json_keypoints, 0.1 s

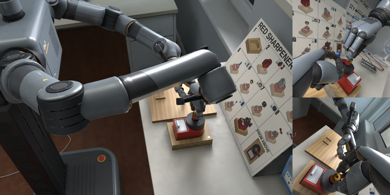R 570 -271 1003, 0 -1 -100, 4 100 -1, 10, tips 17 28 124, 25 64 125, 6 44 74, -13 40 65. L 530 -202 969, -38 -80 -47, -90 43 0, 0, tips 35 -77 94, 30 -110 121, 6 -40 65, -13 -37 60. Base. Camera 389 -866 1690, 3 70 -71, 99 -12 -7
{"right": {"points": [570.0, -269.4, 1122.7, 569.2, -286.0, 1002.9, 570.3, -256.4, 1002.5], "thumb": [17.1, 27.9, 123.5], "index": [25.1, 64.4, 125.3], "middle": [5.6, 43.7, 73.6], "ring": [-13.1, 40.4, 65.4]}, "left": {"points": [575.4, -106.6, 1025.6, 521.0, -197.8, 968.9, 539.1, -206.4, 968.8], "thumb": [35.5, -77.5, 94.3], "index": [29.5, -110.1, 120.5], "middle": [5.6, -39.9, 64.7], "ring": [-13.0, -37.4, 59.7]}, "base": [0.0, 0.0, 0.000]}

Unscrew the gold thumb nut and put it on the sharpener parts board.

{"right": {"points": [568.6, -271.7, 1123.5, 562.3, -286.1, 1003.6, 576.0, -260.0, 1003.4], "thumb": [17.2, 27.7, 123.5], "index": [25.0, 64.5, 125.2], "middle": [5.6, 43.7, 74.4], "ring": [-13.2, 40.3, 66.7]}, "left": {"points": [575.3, -106.2, 1025.7, 520.9, -197.4, 968.9, 539.0, -206.0, 968.9], "thumb": [35.5, -77.4, 94.3], "index": [29.4, -110.4, 120.4], "middle": [5.6, -39.9, 64.6], "ring": [-12.8, -37.5, 59.6]}, "base": [0.1, 0.0, 0.000]}
